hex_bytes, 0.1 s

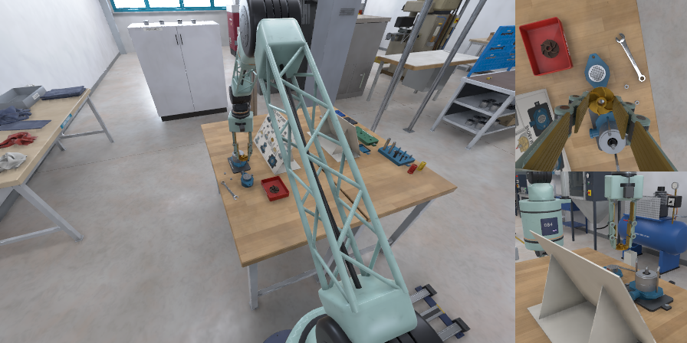R -81 677 909, 1 100 -2, -100 1 2, 49. Camera 858, 0 66 75, 100 0 0

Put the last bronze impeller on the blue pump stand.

6E18767F9800800800C54
